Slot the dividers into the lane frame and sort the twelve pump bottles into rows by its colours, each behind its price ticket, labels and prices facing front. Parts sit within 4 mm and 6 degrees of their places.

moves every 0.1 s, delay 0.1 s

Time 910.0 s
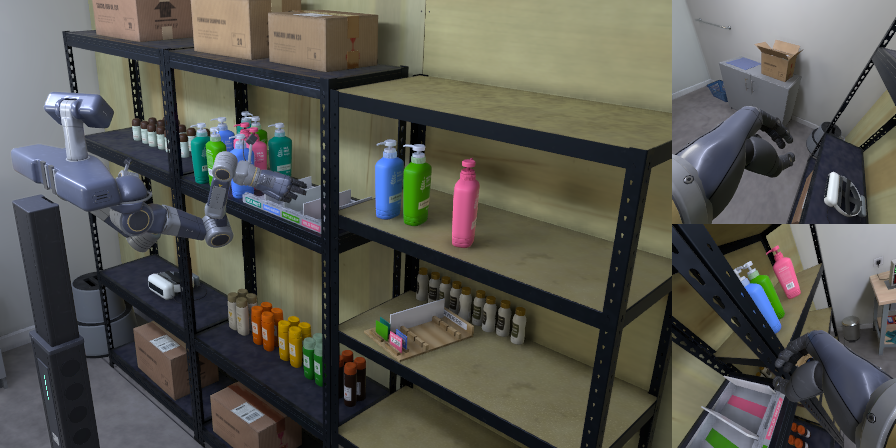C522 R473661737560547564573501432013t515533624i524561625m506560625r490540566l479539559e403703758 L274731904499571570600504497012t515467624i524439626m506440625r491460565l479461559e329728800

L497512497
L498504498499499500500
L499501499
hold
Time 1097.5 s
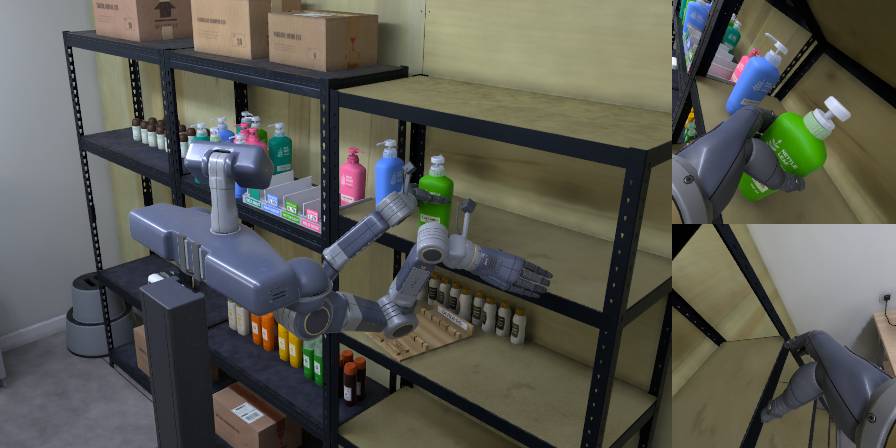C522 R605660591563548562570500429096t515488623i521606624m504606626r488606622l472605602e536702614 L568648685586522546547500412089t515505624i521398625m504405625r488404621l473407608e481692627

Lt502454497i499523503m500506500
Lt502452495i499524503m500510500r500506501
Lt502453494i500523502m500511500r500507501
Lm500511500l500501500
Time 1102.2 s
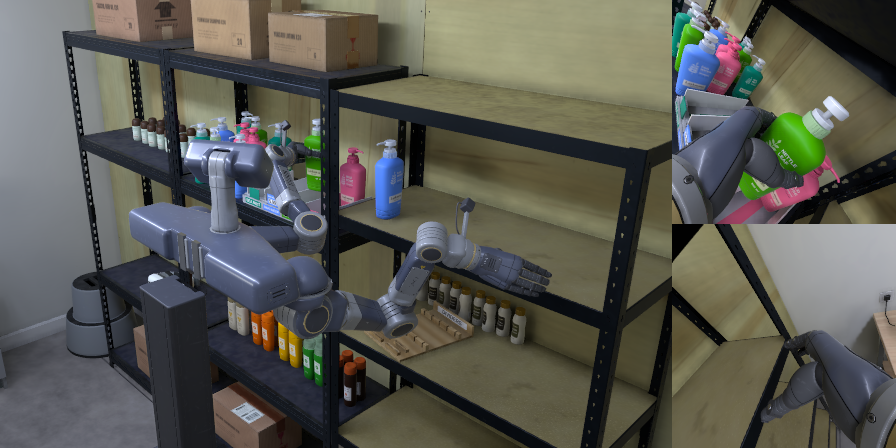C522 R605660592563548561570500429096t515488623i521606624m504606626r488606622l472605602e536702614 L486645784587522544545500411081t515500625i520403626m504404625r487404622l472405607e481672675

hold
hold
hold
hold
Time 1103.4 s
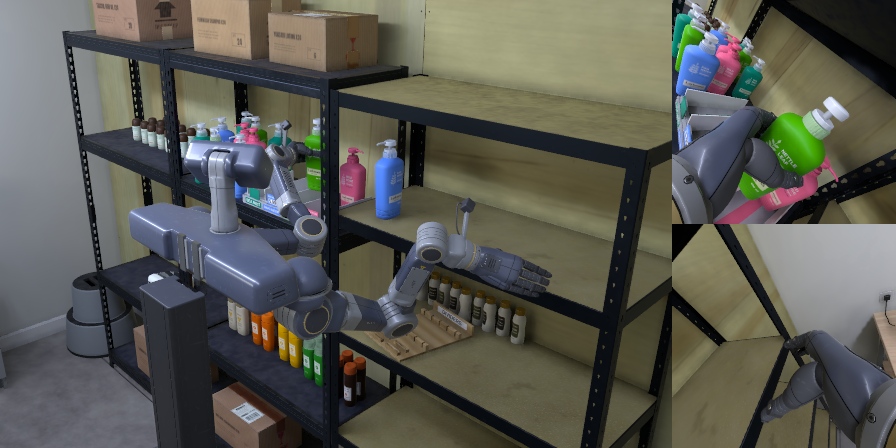C522 R605660592563548561570500429096t515488623i521606624m504606626r488606622l472605602e536702614 L486645783587522544545500411081t514500625i520403626m504404625r487404622l472405607e479681680

Le482532524
Le479531524
Le477528523
Le476523522
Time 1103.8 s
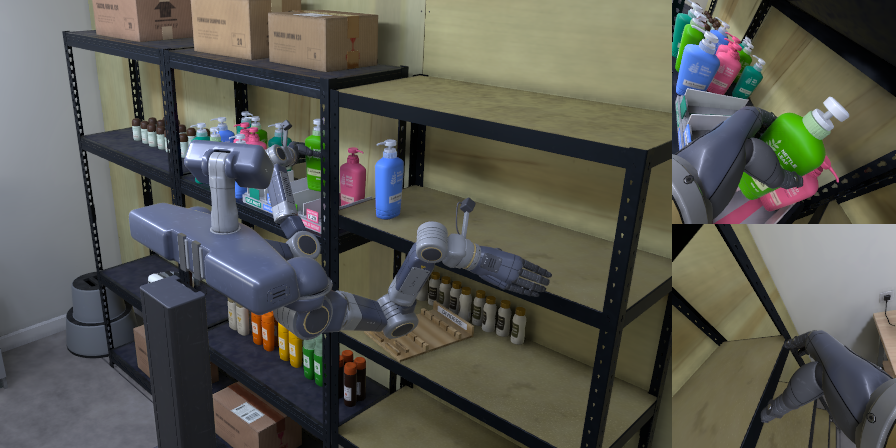C522 R605660592563548561570500429096t515488623i521606624m504606626r488606622l472605602e536702614 L486645783587523544545500411081t514500625i520403626m504404625r487404622l472405607e470695690

Le473521522
Le471519522
Le470516521
Le469513521
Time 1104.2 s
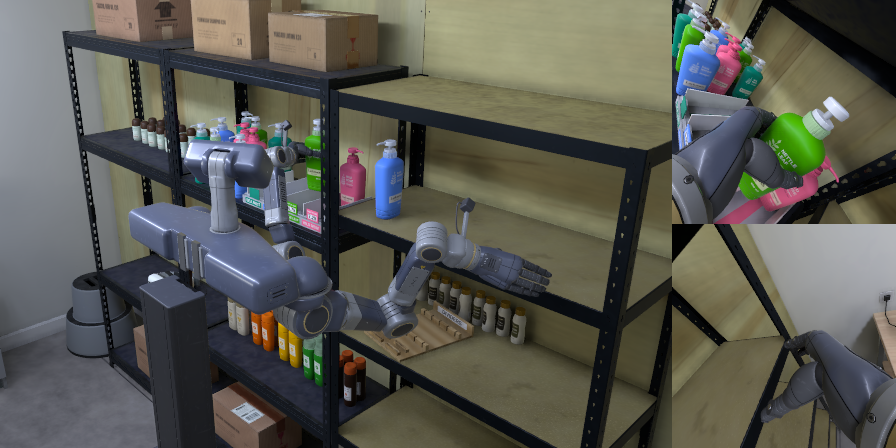C522 R605660592563548561570500429096t515488623i521606624m504606626r488606622l472605602e536702614 L486645783587522544545500411081t514500625i520403626m504404625r487404622l472405607e458704700

Le475508516
hold
hold
hold
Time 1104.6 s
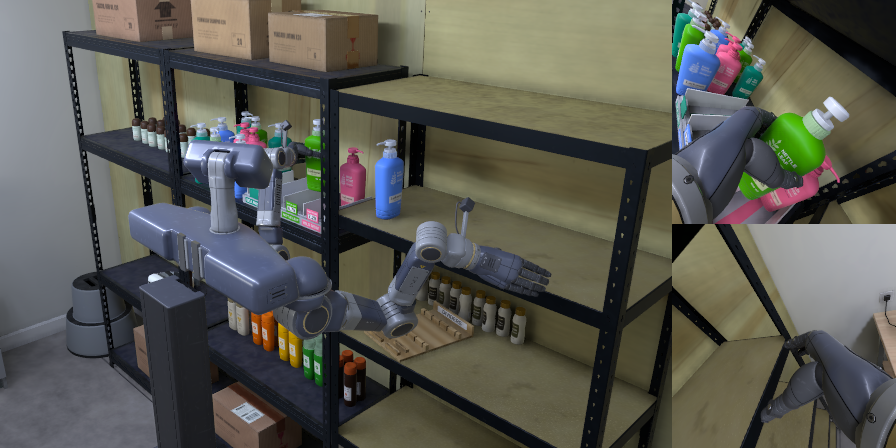C522 R605659592563548561570500429096t515488623i521606624m504606626r488606622l472605602e536702614 L486645783587522544545500411081t514500625i520403626m504404625r487404622l472405607e451706704

L497497505501503499500
L494499516501505499500
L491503525500505500500
L491508528500504500500
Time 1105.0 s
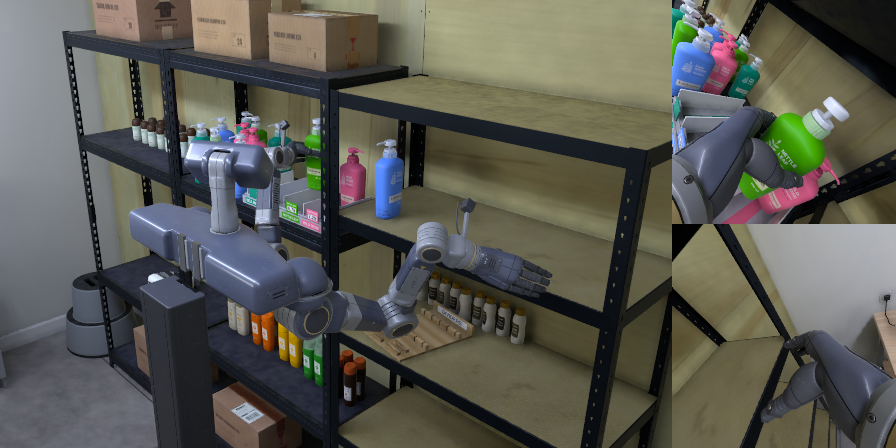C522 R605660591563548561570500429096t515488623i521606624m504606626r488606622l472605602e536702614 L485645788589522540541500409081t514500625i520403626m504404625r487404622l472405607e449704707

L494514526501505499500
L500518520501507499500
L505524514500509500500
L509528511500509500500
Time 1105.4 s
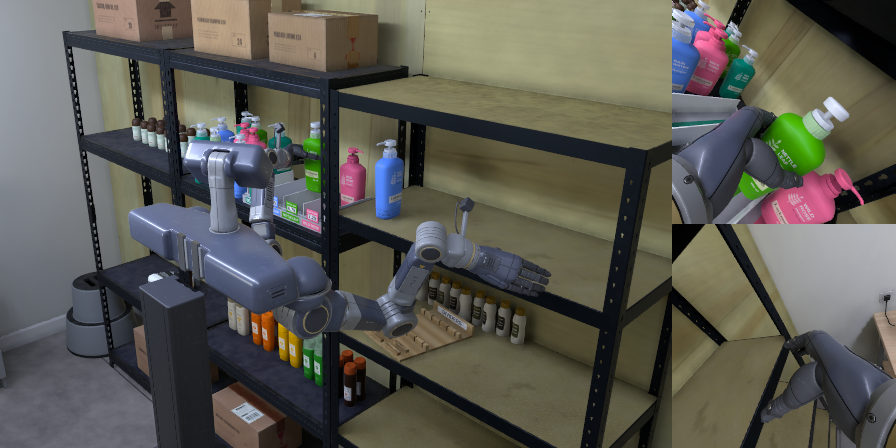C522 R605659592563548561570500429096t515488623i521606624m504606626r488606622l472605602e536702614 L484653800593521531531500405081t514500625i520403626m504404625r487404622l472405607e444705709

L513524511500506499500
L514516512500503499500
L513510510501502500500
L509505507
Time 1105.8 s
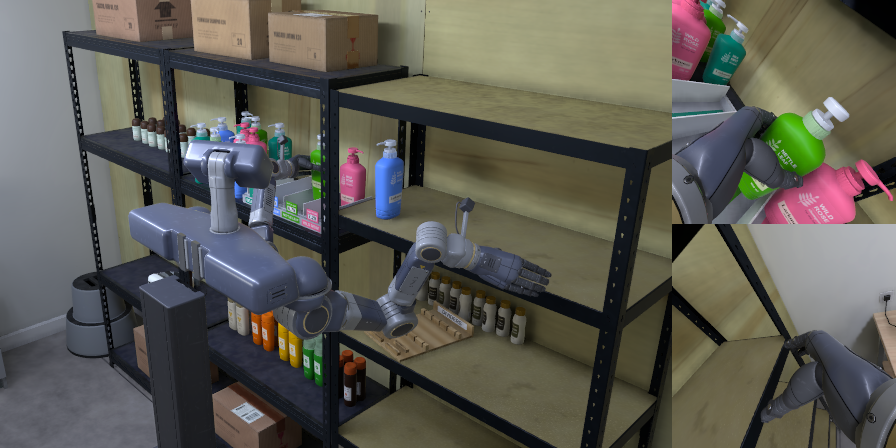C522 R605660592563548561570500429096t515488623i521606624m504606626r488606622l472605602e536702614 L491664806595521522523500403081t514500625i520403626m504404625r487404622l472405607e443706709

L504500502
L500497498500499500500
hold
hold
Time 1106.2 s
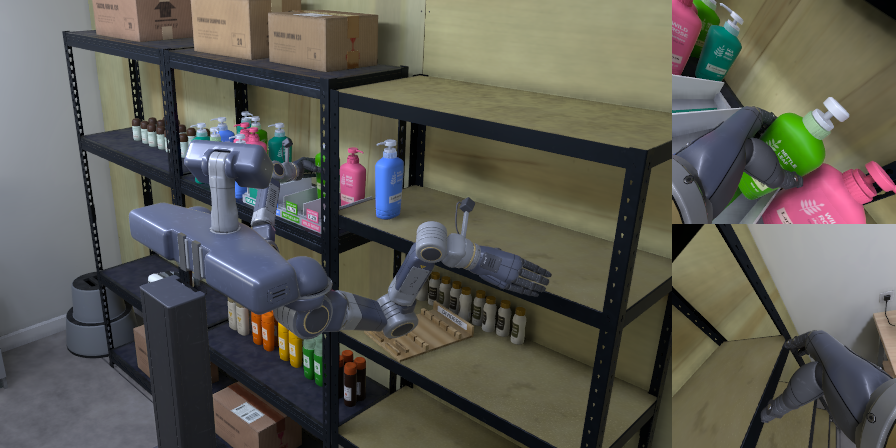C522 R605660592563548561570500429096t515488623i521606624m504606626r488606622l472605602e536702614 L492666808595521522523500403081t514500625i520403626m504404625r487404622l472405607e444706709

hold
hold
L500497497
hold
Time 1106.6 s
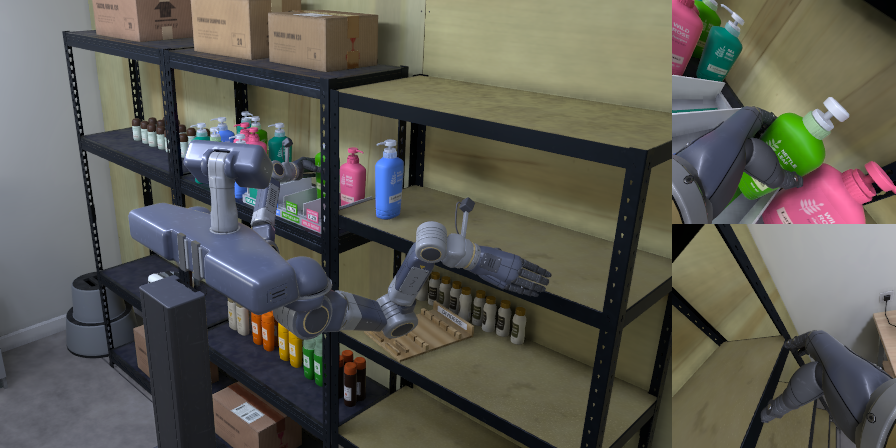C522 R605659592563548561570500429096t515488623i521606624m504606626r488606622l472605602e536702614 L493666808595521522523500403081t514500625i520403626m504404625r487404622l472405607e444706709

hold
Li501518501m500512500
hold
hold
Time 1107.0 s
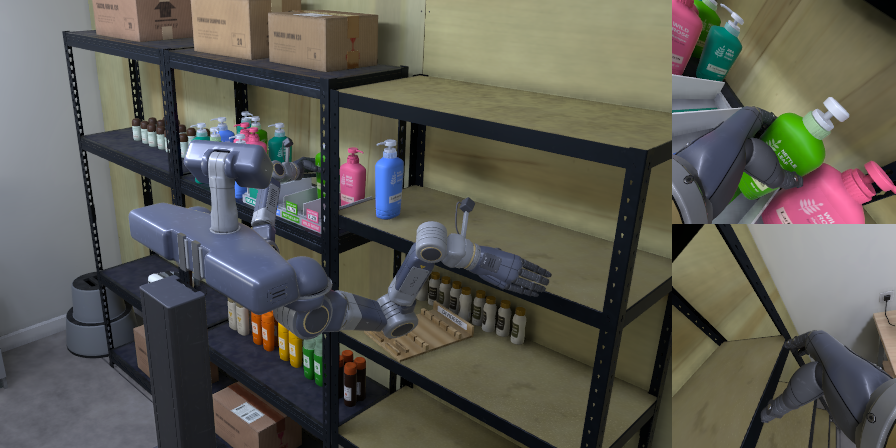C522 R605660592563548561570500429096t515488623i521606624m504606626r488606622l472605602e536702614 L493666807595521522523500403081t514500625i520404626m504404625r487403622l472405607e444706709

L502499500
L504502503
L505504504500500501500
L504504504
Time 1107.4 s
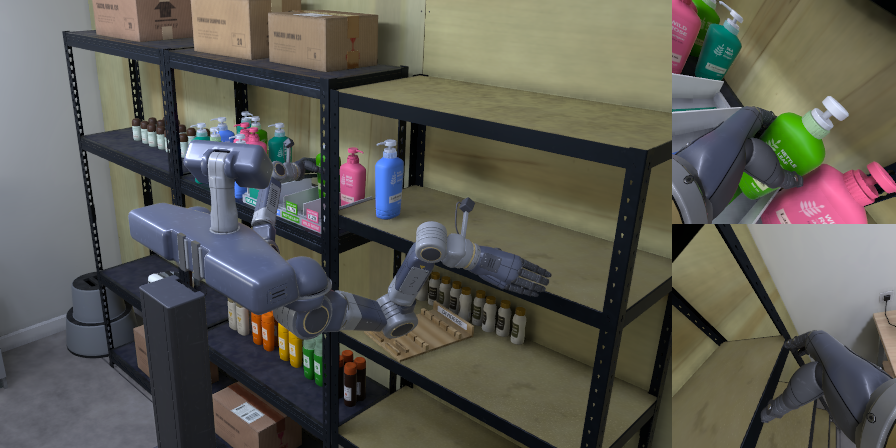C522 R605659592563548561570500429096t515488623i521606624m504606626r488606622l472605602e536702614 L494667809595521522523500403081t514500625i520404626m503404625r487403622l472405607e444705709

L503504502500499500500
L501504500
L500503499
L499501498500500500500
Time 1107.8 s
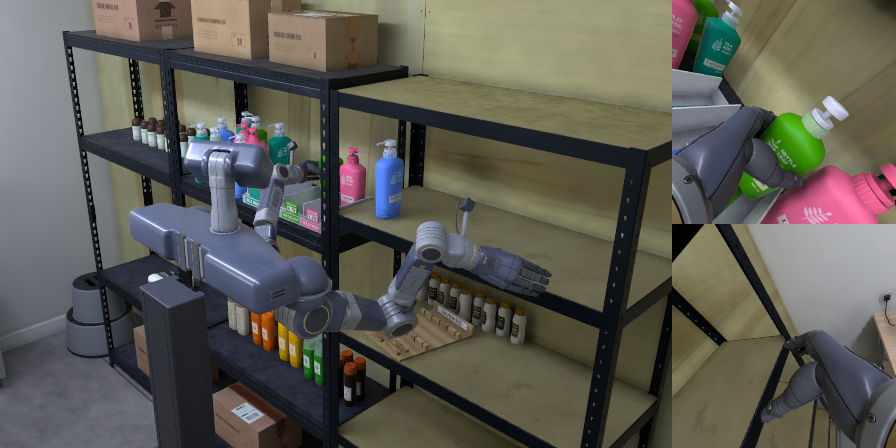C522 R605660592563548561570500429096t515488623i521606624m504606626r488606622l472605602e536702614 L496671811595522523524500403081t514500625i520404626m503404625r487403622l472405607e444705709

L499499497
hold
hold
Lt496509499i500493499m500487499r500490499l500492497
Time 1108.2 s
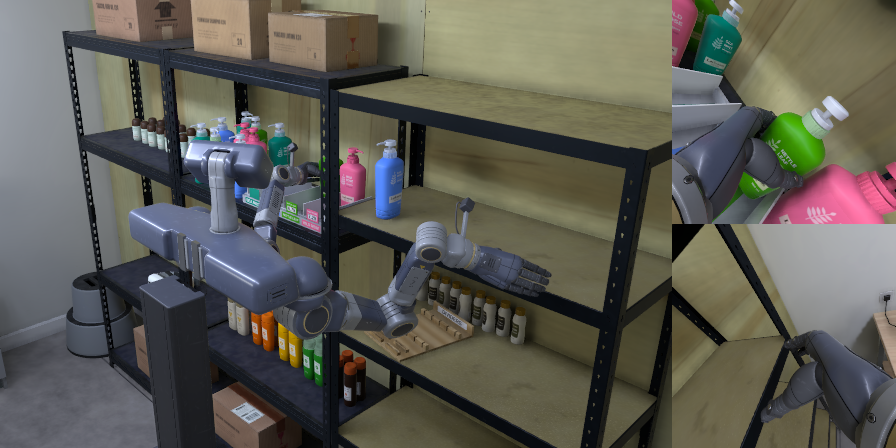C522 R605659592563548561570500429096t515488623i521606624m504606626r488606622l472605602e536702614 L496671811595522523524500403081t515500625i520404626m504404625r487403622l472405607e444705709

Lt495514497i500491498m500482497r499486497l499490495
Lt495515496i500490497m500482497r499483495l499490495
L499502498i501490497m500488498r499489497l498493496
Lt501498501i501495499m500497501r500496500
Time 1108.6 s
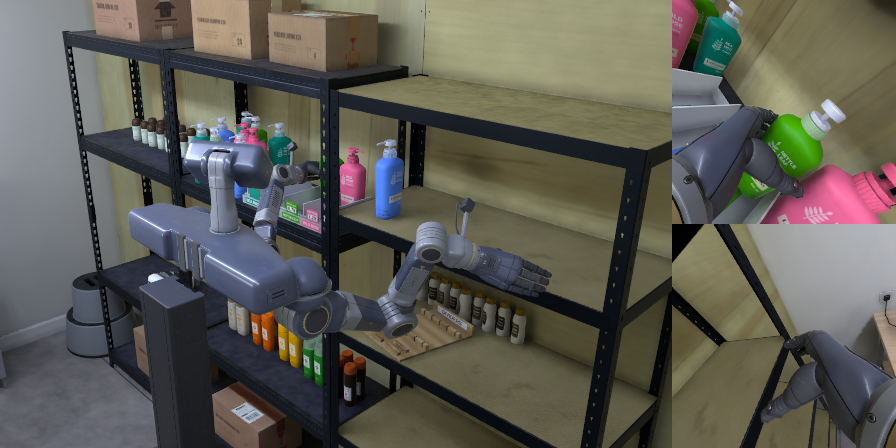C522 R605659591563548561570500429096t515488623i521606624m504606626r488606622l472605602e536702614 L496670811595522523524500403096t509514622i520393623m503386623r486387618l471394601e444705709

Lt502492502m500501501
Lt502490502i501498499r501502501
Lt501493501i501498499
hold
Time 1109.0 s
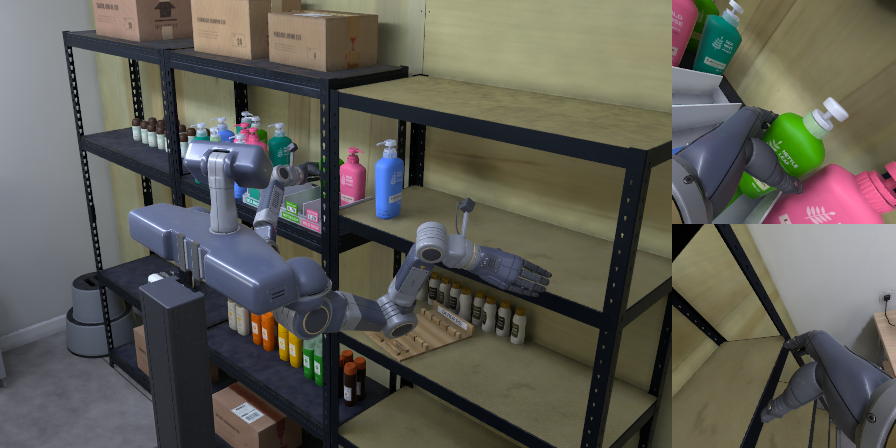C522 R605660592563548561570500429096t515488623i521606624m504606626r488606622l472605602e536702614 L496671811595522523524500403096t512504624i522391623m503386624r487387619l470392600e444705709

hold
hold
hold
L499500499
L499500500
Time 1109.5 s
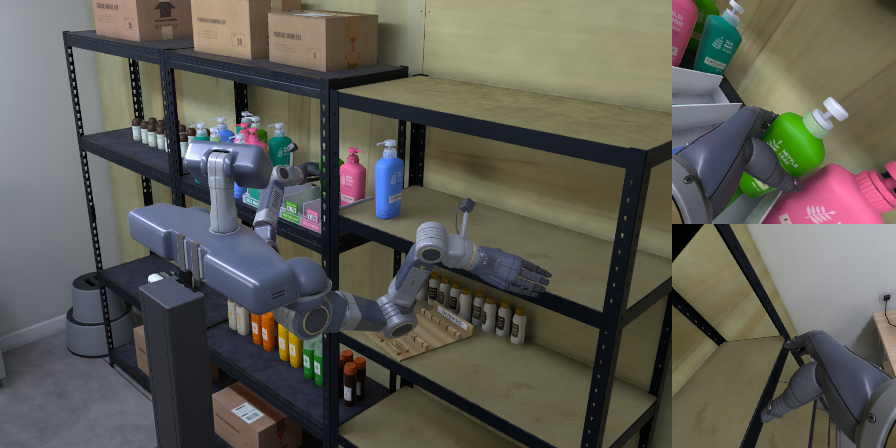C522 R605660592563548561570500429096t515488623i521606624m504606626r488606622l472605602e536702614 L496671811595522523524500403096t512503624i522391623m503386624r487387619l470392600e444705709

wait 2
L499499498
hold
L497499496
L494499492
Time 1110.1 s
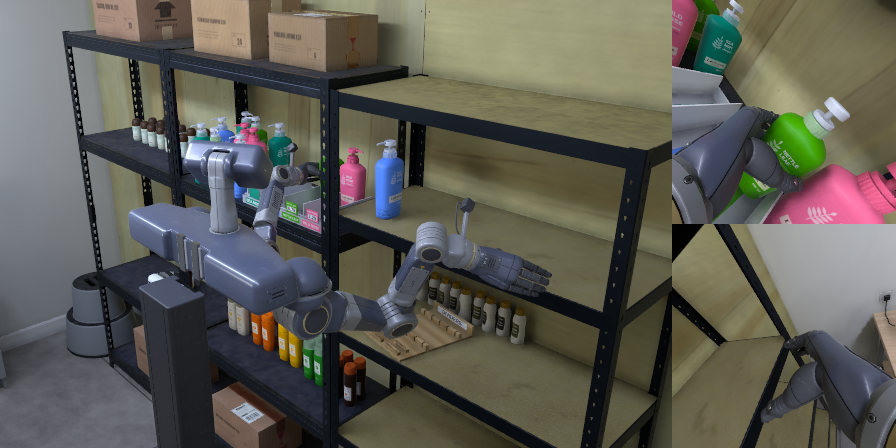C522 R605660592563548561570500429096t515488623i521606624m504606626r488606622l472605602e536702614 L496671811595522523524500403096t512503624i522391623m503386624r487387619l470392600e444706709

L488499490
L483499488
L479497488500499500500
L477494489500497500500
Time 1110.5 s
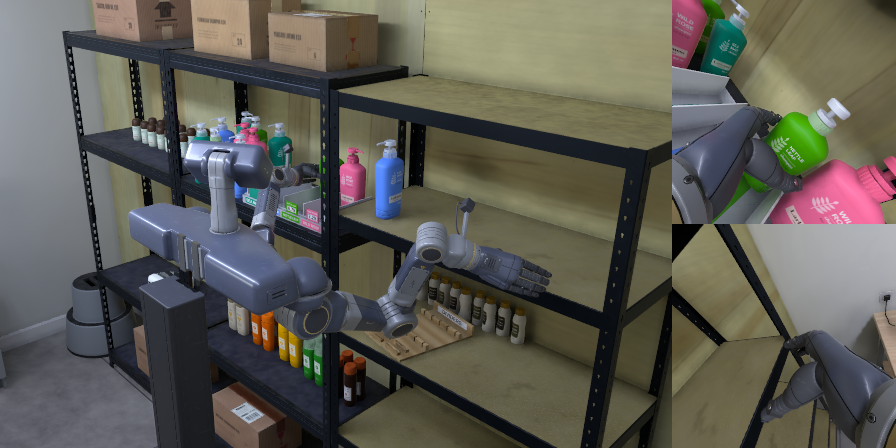C522 R605660592563548561570500429096t515488623i521606624m504606626r488606622l472605602e536702614 L490671807595522523524500403096t512503624i522391623m503386624r487387619l470392600e442710707

L476490488500494500500
L477485485500491500500
L479479483500487500500e503504496
L479475482500485500500
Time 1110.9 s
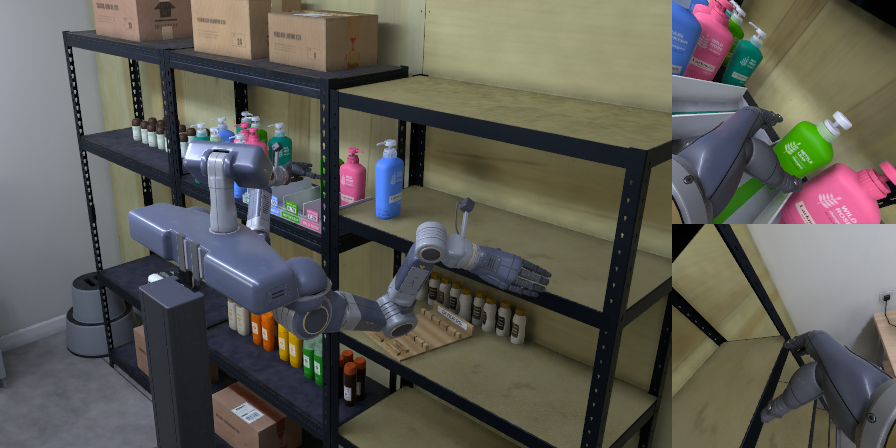C522 R605659592563548561570500429096t515488623i521606624m504606626r488606622l472605602e536702614 L479666802591522534535499406096t512503624i522391623m503386624r487387619l470392600e442713705

L482472482499484500500
L487468483499483500500
L490465485500483501500
L492464486501484501500
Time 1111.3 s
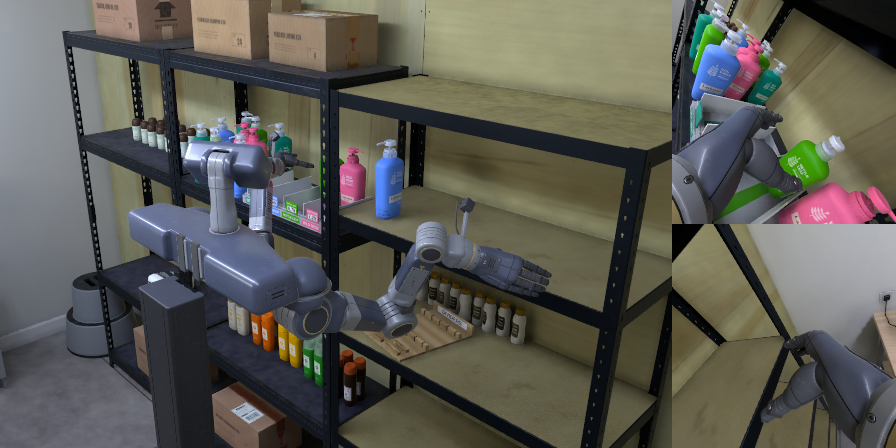C522 R605659591563548561570500429096t515488623i521606624m504606626r488606622l472605602e536702614 L472653796580523556558499419096t512503624i522390623m503386624r487387619l470392600e448708705

L494464487501484500500
L494467488500485500500
L494471490500487501500
L495476491500489501500
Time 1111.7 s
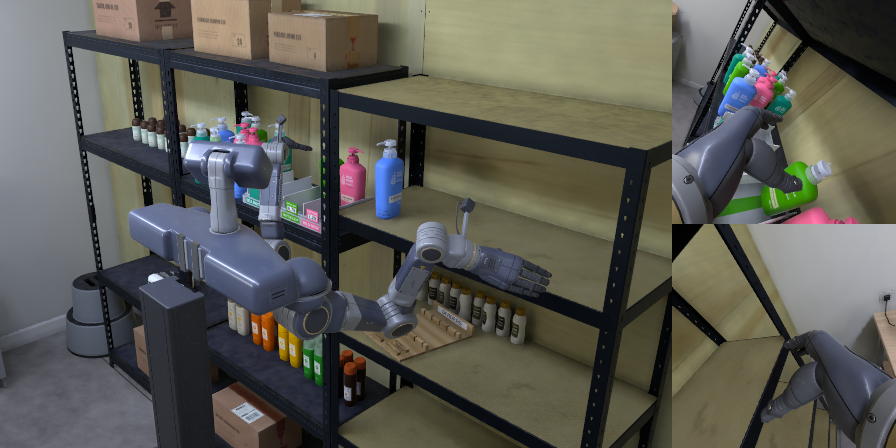C522 R605660592563548561570500429096t515488623i521606624m504606626r488606622l472605602e536702614 L469638791564523573575499434096t512504624i522390623m503386624r487387619l470392600e454698706

L496481493500491500500
L497485495501494500500
L498490496500496500500
L498495498500498500500
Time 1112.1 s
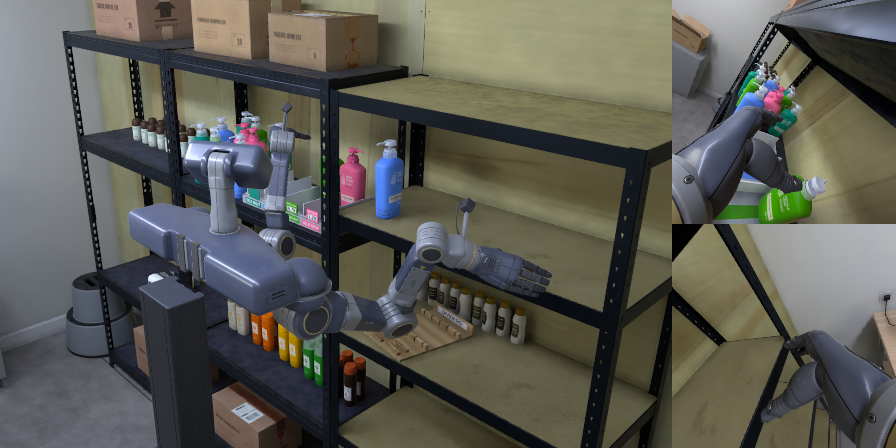C522 R605660591563548561570500429096t515488623i521606624m504606626r488606622l472605602e536702614 L467631789554523581583500444096t512504624i522390623m503386624r487387619l470392600e456693706

hold
hold
hold
hold
B500501500
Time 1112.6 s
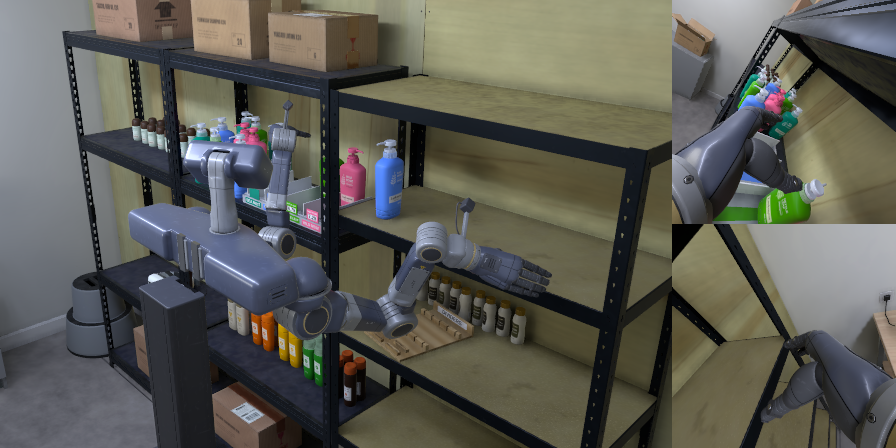C522 R605660592563548561570500429096t515488623i521606624m504606626r488606622l472605602e536702614 L467630789553523581584500445096t512504624i522390623m503386624r487387619l470392600e456693706

B500507500
B500518500
B501530500
B501541501
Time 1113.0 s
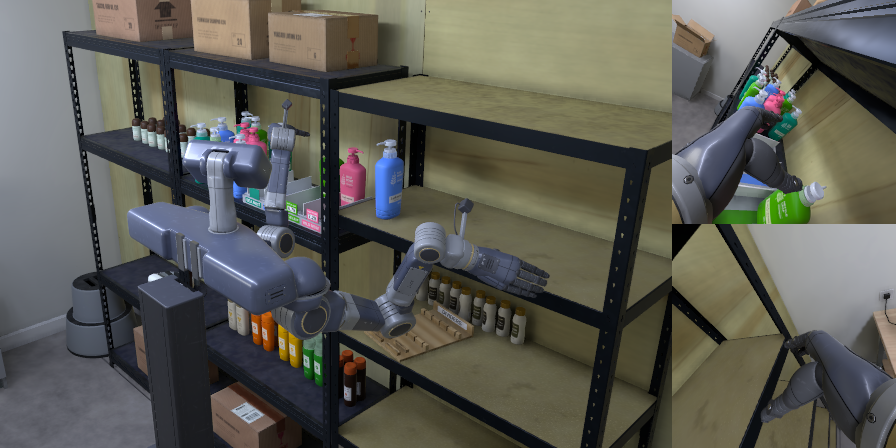C522 R602660595562548562570501429096t515488623i521606624m504606626r488606622l472605602e531702620 L464629793553523581584501445096t512504624i522390622m503386624r487387619l470392600e451693712

B501549501
B501554501
B501555501
B501554501
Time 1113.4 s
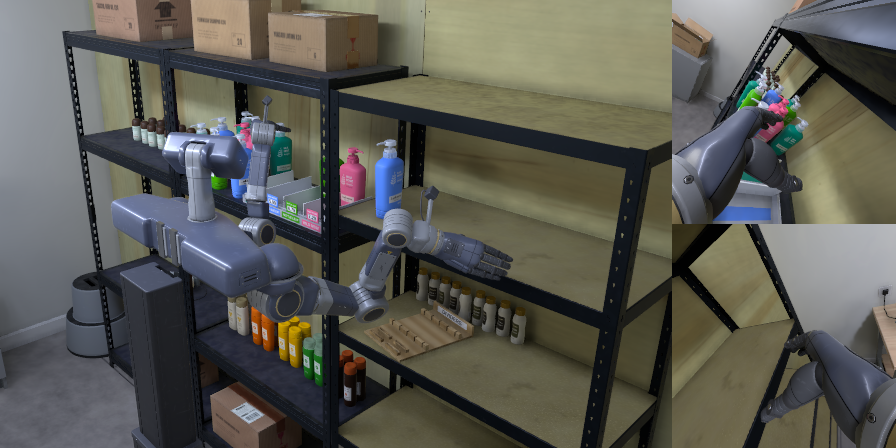C522 R584659616562548562570499429096t515488623i521606624m504606626r488606622l472605602e516702638 L445631814553523581584500445096t512504624i522390622m503386624r487387619l470392600e435693729

B501549500
B500542500
B500533500
B500522501
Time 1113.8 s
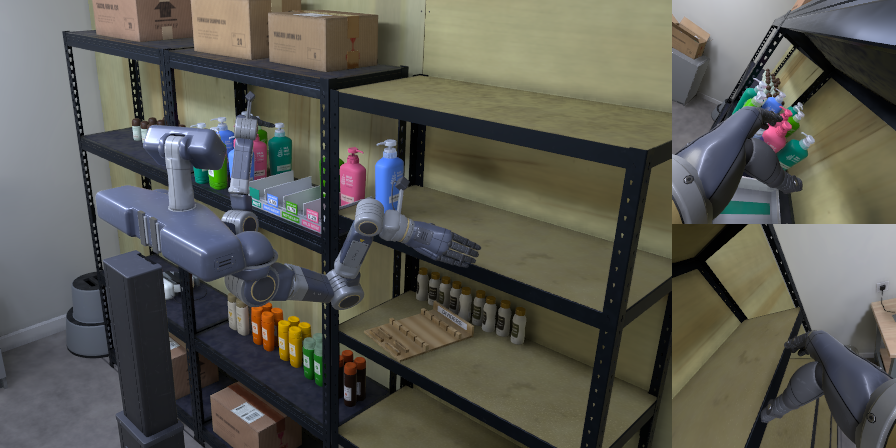C522 R571659631562548562570500429096t515488623i521606624m504606626r488606622l472605602e503702652 L432631828553523581584500445096t512504624i522390622m503386624r487387619l470392600e423693744

B500510501
hold
hold
hold
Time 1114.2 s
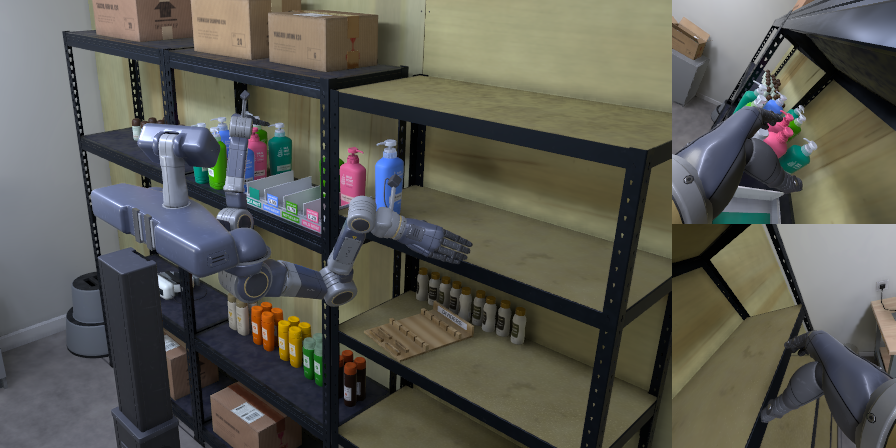C522 R570660632562548562570500429096t515488623i521606624m504606626r488606622l472605602e501702654 L431630829553523582584500445096t512504624i522390622m503386624r487387619l470392600e421693745

hold
hold
L494507502500497499500t503505500i499506502m501509501r500508502l502505503
L495514498500494499500t503509499i499504502m501507501r500506502l502503502
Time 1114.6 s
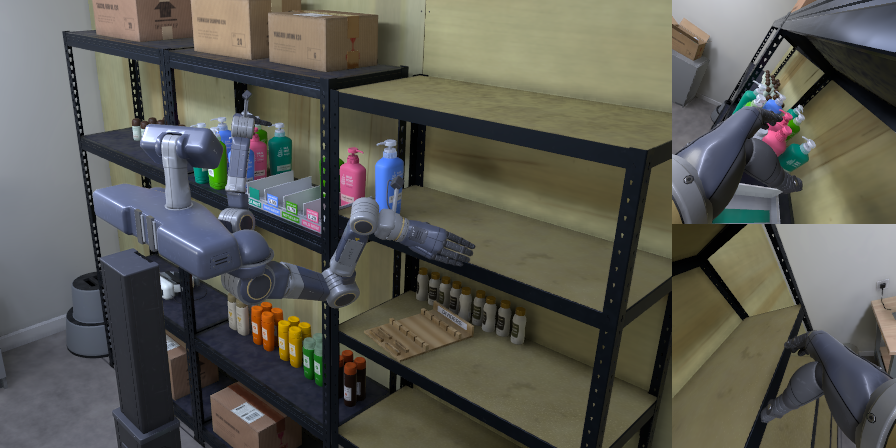C522 R570659632562548562571500429096t515488623i521606624m504606626r488606622l472605602e501702654 L431631829552523583585500447096t512505624i522391623m504388624r487389620l470393601e421694745

L496519495500491500500t503508499
L496523493500488500500
L494528493501486500500
L491533495501484500500
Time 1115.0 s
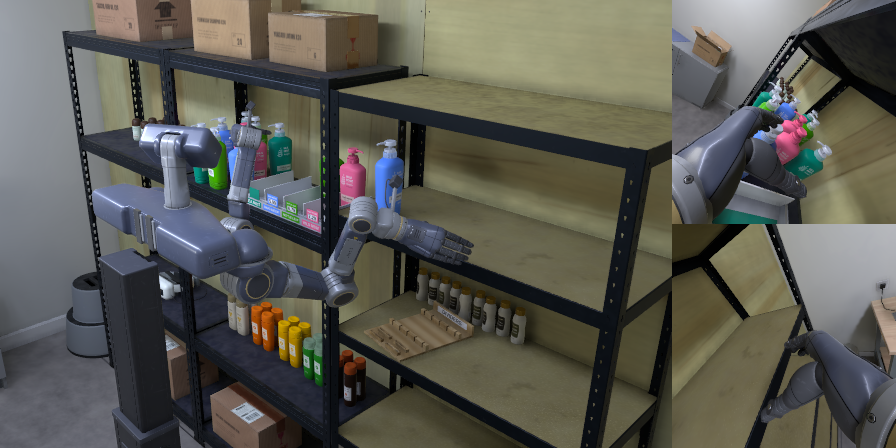C522 R570660632562548562571500429096t515488623i521606624m504606626r488606622l472605602e501702654 L428642827536522590593500463096t515512623i521394624m504393625r487393621l472395602e420703742

L489535497501483500500
L488535499501483501500
L488534500500483500500
L489532500500483499500
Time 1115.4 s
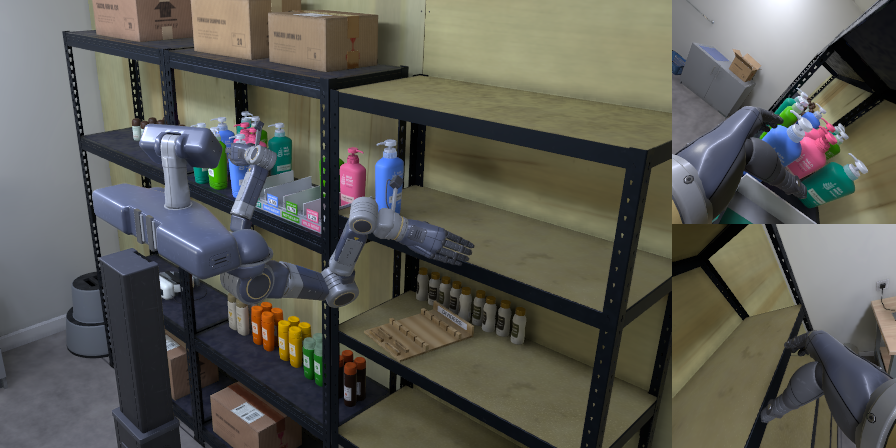C522 R570660632562548562571500429096t515488623i521606624m504606626r488606622l472605602e501702654 L422658827511521597599501488096t515512623i521394624m504393625r487393621l472395602e418712738

L490530500499484499500
L490527500499486500500
L491523501499488500500
L492518503499490499500
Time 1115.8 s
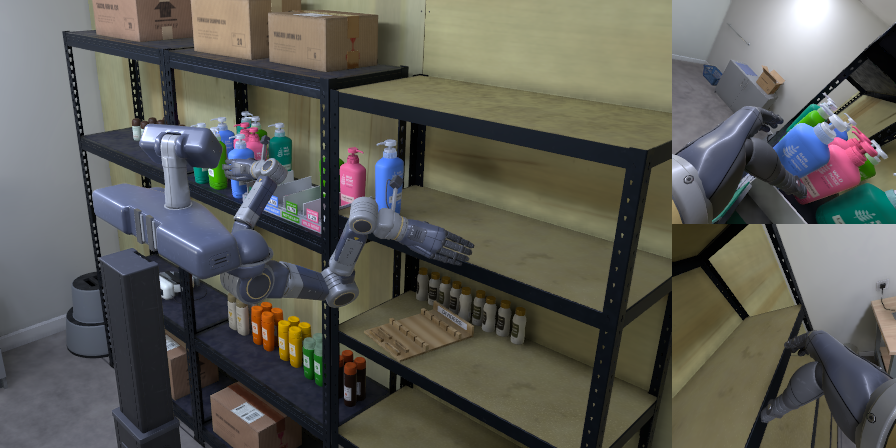C522 R570660632562548562571500429096t515488623i521606624m504606626r488606622l472605602e501702654 L418670828490522597599500510096t515512623i521394624m504393625r487393621l472395602e417715737

L493511507500493499500
L495505510
L496502507499499500500
L498500501
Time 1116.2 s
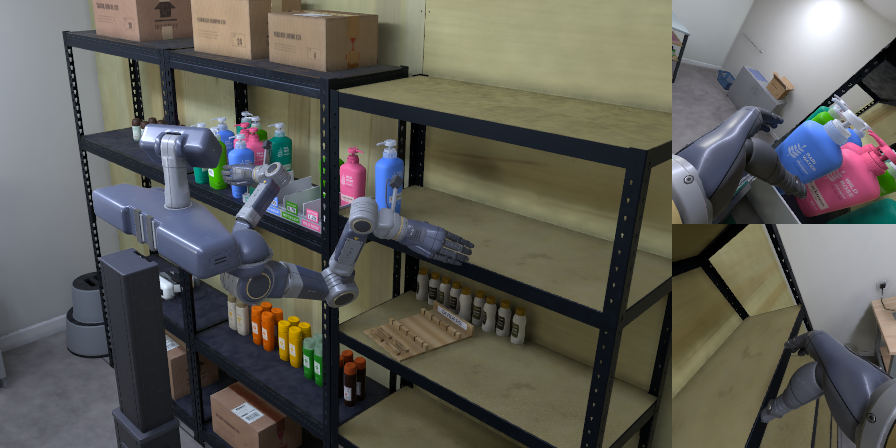C522 R570660632562548562571500429096t515488623i521606624m504606626r488606622l472605602e501702654 L416674832484523596599500517096t515512623i521394624m504393625r487393621l472395602e416713739

hold
hold
hold
hold
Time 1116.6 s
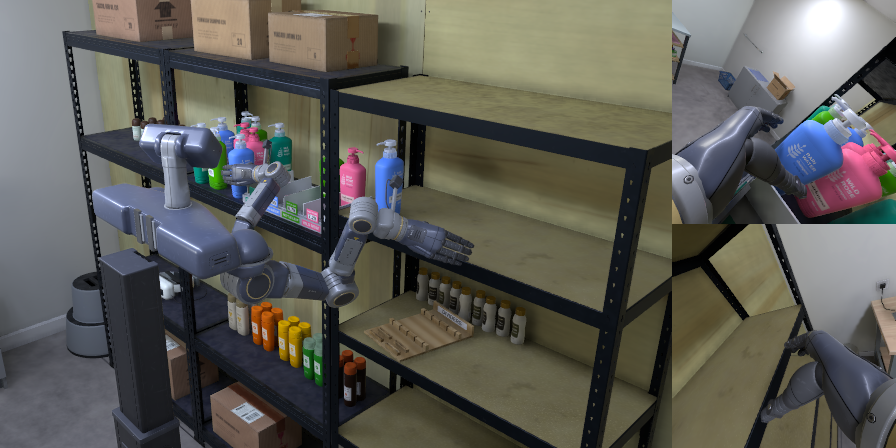C522 R570660632562548562571500429096t515488623i521606624m504606626r488606622l472605602e501702654 L416674831484523596599500517096t515512623i521394624m504393625r487393621l472395602e417713739

hold
hold
L500499499
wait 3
L498499506501500500500
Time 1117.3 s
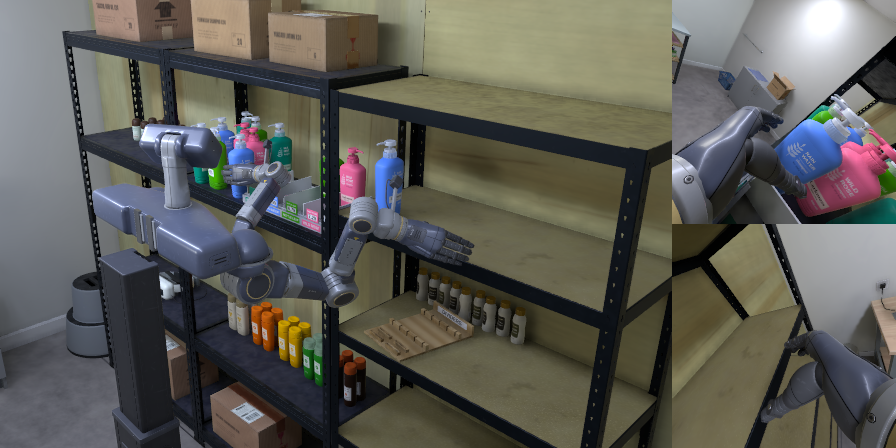C522 R570660632562548562571500429096t515488623i521606624m504606626r488606622l472605602e501702654 L416674831484523596599500517096t515512623i521394624m504393625r487393621l472395602e417712739

L497499513
L496499517
L496499517500499500500
L495499515
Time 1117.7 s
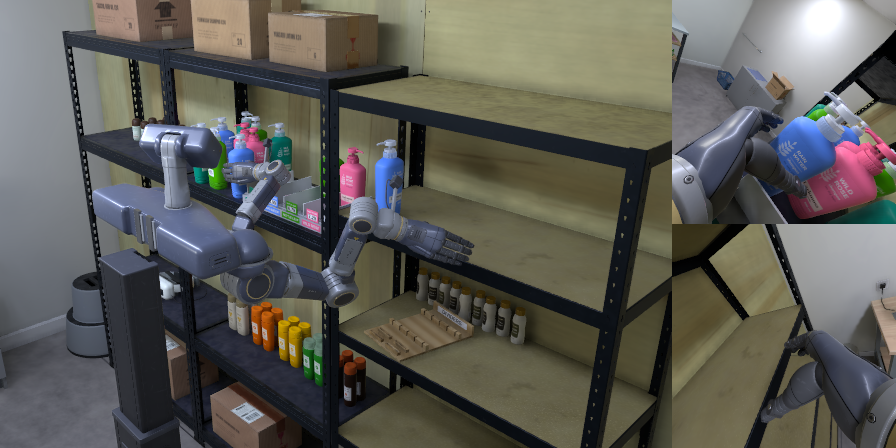C522 R570660632562548562571500429096t515488623i521606624m504606626r488606622l472605602e501702654 L415673839483522596598500518096t515512623i521394624m504393625r487393621l472395602e416708742

L496499512500499500500
L496499509
L497499507
hold
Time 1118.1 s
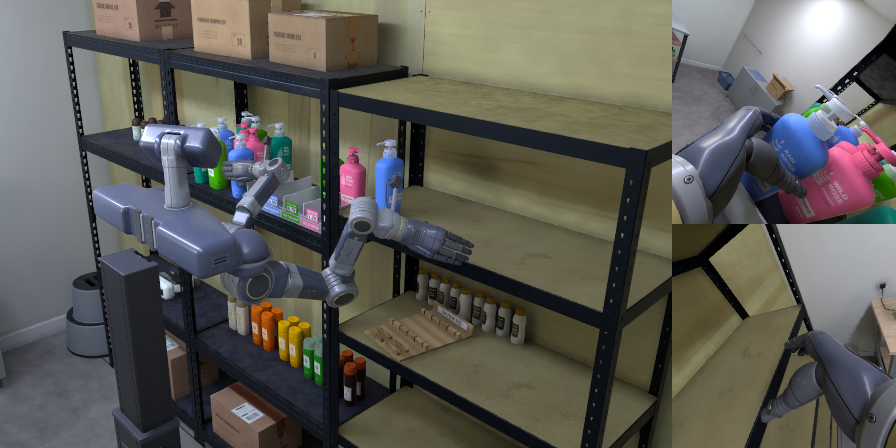C522 R570660632562548562571500429096t515488623i521606624m504606626r488606622l472605602e501702654 L414673844482522596598500519096t515512623i521394624m504393625r487393621l472395602e416704744

hold
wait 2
Lt500496501i500508501m500505500r500505500l500503502
Lt500488501i500516501m500513500r500513500l500509505
Lt500488501i500515501m500513500r500513500
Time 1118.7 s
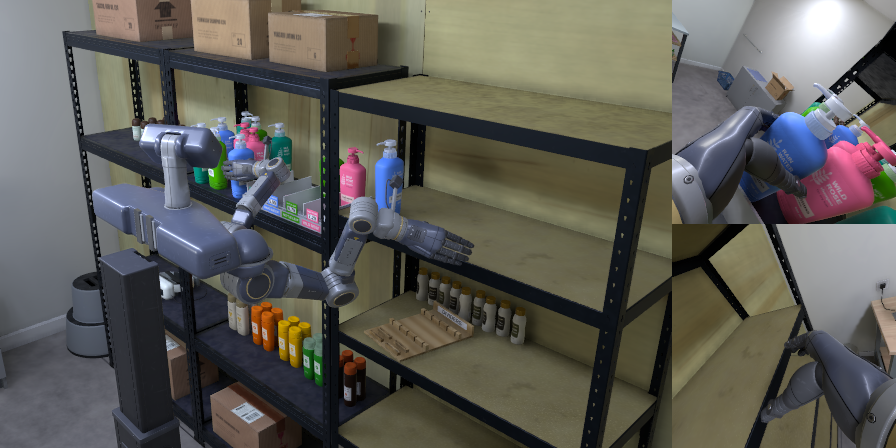C522 R570660632562548562571500429096t515488623i521606624m504606626r488606622l472605602e501702654 L414673844482522596598500519096t515510624i521399625m504396625r487396621l472397603e416704744

Lt500488500i500502500m500512500r500511500l500509504
Lt500484503i500506502m500500501r500502500l500503501
Lt501467502i500515502m500503501r501505501
Lt502453498i499524501m500508500r501507501
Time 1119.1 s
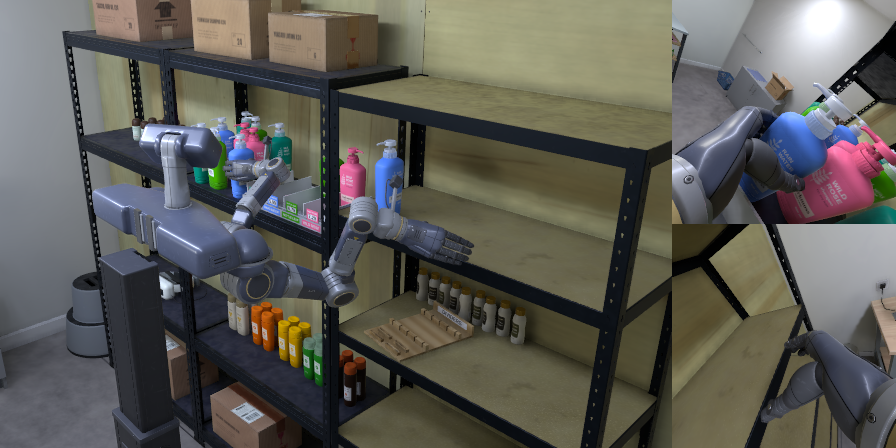C522 R570660632562548562571500429096t515488623i521606624m504606626r488606622l472605602e501702654 L414673844482522596598500518085t515504624i521405626m504404625r487405621l472406607e416704744

Lr501507501
L497499499t502455496i499525500m500511500l500501501
hold
Lm500510500
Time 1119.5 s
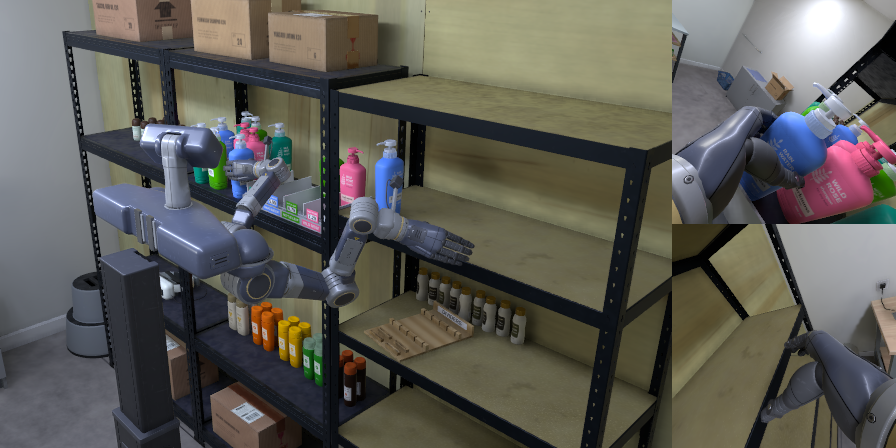C522 R570660632562548562571500429096t515488623i521606624m504606626r488606622l472605602e501702654 L415673844482522596598500518081t516502625i521406626m504405625r487405622l472406607e416704744

hold
L498495499
L499490499
L499484498500501500500
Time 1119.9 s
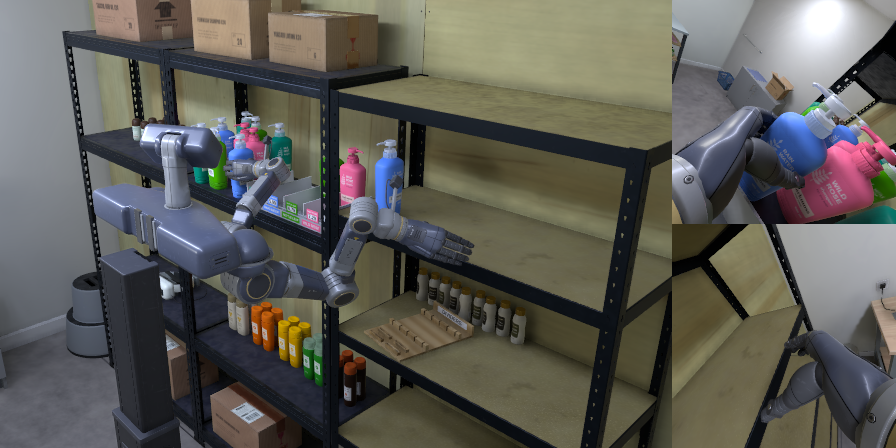C522 R570660632562548562571500429096t515488623i521606624m504606626r488606622l472605602e501702654 L414673844482523596598500519081t514502625i520407626m504406626r487405622l472407608e416703745

L500479496501503500500
L502474494501505500500
L505472491501506500500
L507471489501509500500
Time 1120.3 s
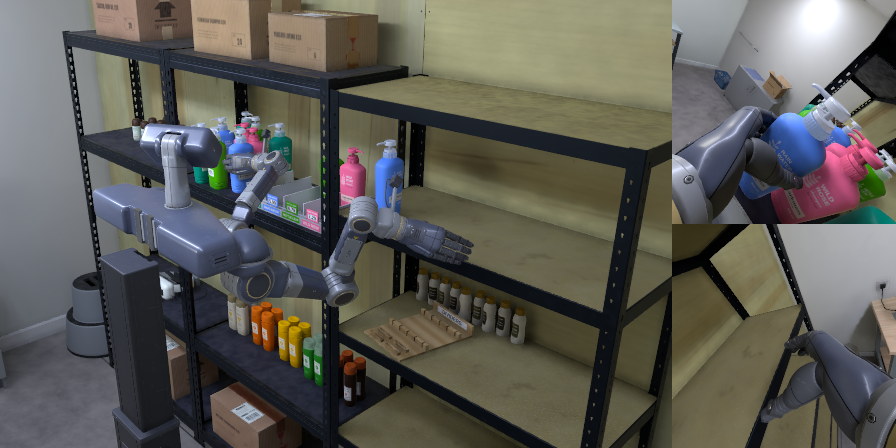C522 R570659632562548562571500429096t515488623i521606624m504606626r488606622l472605602e501702654 L415665844487523597599500513081t513502625i520407626m504405626r487405622l472407608e417701745

L507472489500511500500
L507471488500512500500
L509470487501513500500
L512470485501514500500t506455496r500507500
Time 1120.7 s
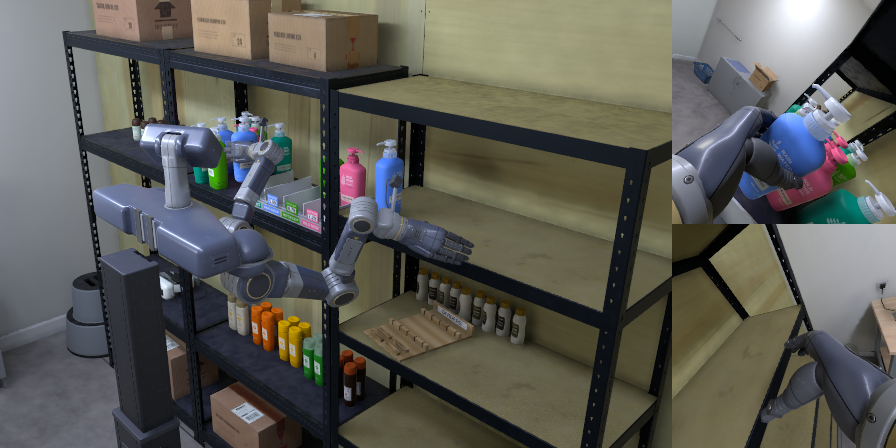C522 R570659632562548562571500429096t515488623i521606624m504606626r488606622l472605602e501702654 L419653840504523597600500496081t513502625i520407626m504405626r487404622l472407608e419700744

L515471483501516500500
L521474479501517500500
L526477475500517500500
L530482474500517500500
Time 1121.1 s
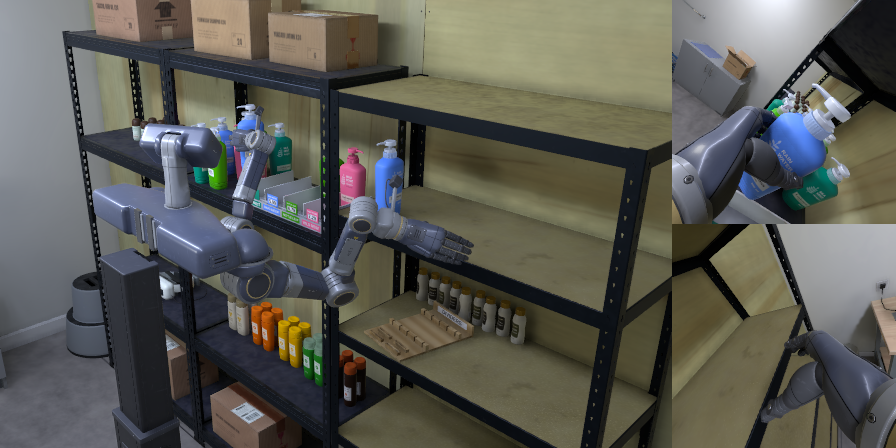C522 R570659632562548562571500429096t515488623i521606624m504606626r488606622l472605602e501702654 L429642832528522593596500472081t513502625i520407626m504405626r486405621l472407608e423699742

L531486474501517500500
L531490475501518500500
L529492476500518499500
L527494479500518499500
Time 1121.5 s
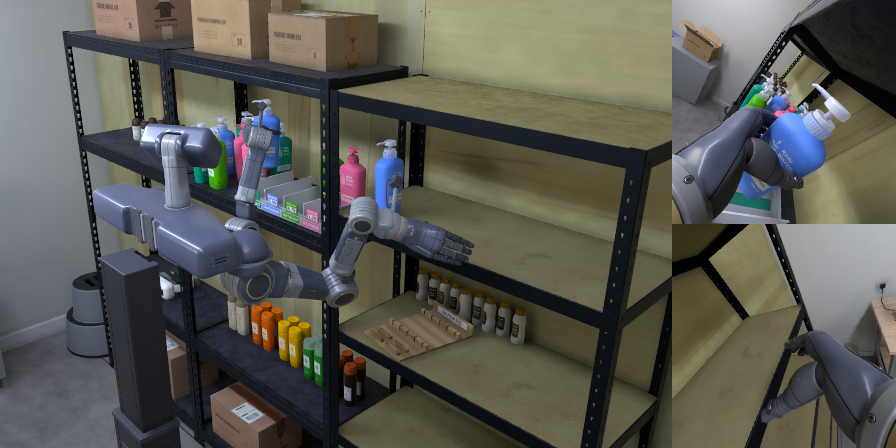C522 R570660632562548562570500429096t515488623i521606624m504606626r488606622l472605602e501702654 L444637821552522583585500447081t514502625i520407626m504405626r486405621l472407608e427699737

L526498483500518500500
L523505489500517500500
L520511494501517500500t506456496r501508501
L517518500500518500500
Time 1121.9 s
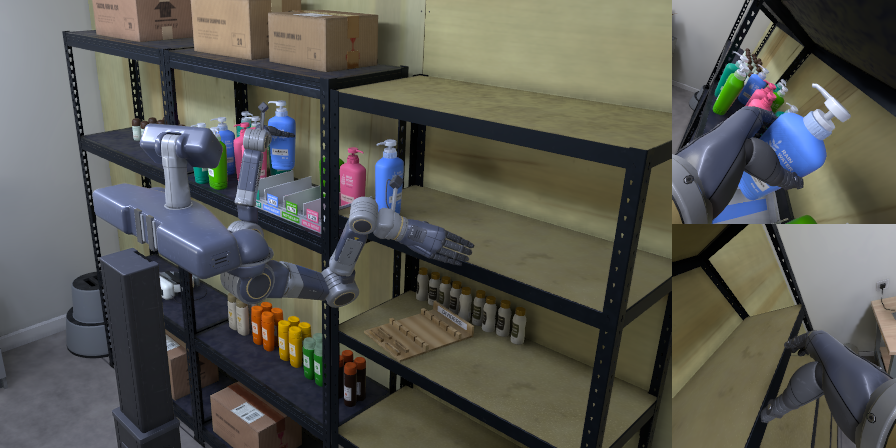C522 R570660632562548562571500429096t515488623i521606624m504606626r488606622l472605602e501702654 L456638815572522566567500426081t514502625i520407626m504405626r486405621l472407608e428702735

L515523505500518500500
L512528510500518500500
L510532513500517500500
L509532513500516499500e482518504
